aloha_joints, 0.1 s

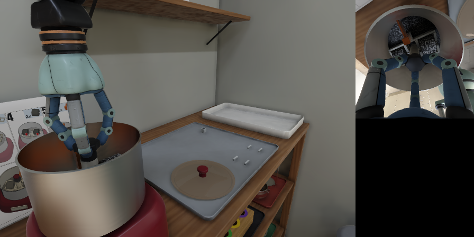R joints -11 16 93 -2 63 166, 472 88 237, -1 -1 -100, -90 -43 1, 36, tips 0 -26 147, 23 14 147, -22 13 147. Torso joints 262. Base. Camera 166 258 385, 52 -79 -33, -84 -54 -2
[-0.190, 0.275, 1.626, -0.038, 1.108, 2.900, 0.25, 0.000, -0.026, 0.147, 0.023, 0.014, 0.147, -0.022, 0.013, 0.147, 0.262, 0.000, 0.000, 0.000]

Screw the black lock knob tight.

[-0.191, 0.275, 1.623, -0.038, 1.110, 2.899, 0.29, 0.000, -0.029, 0.147, 0.026, 0.015, 0.147, -0.025, 0.016, 0.147, 0.263, 0.000, 0.000, 0.000]
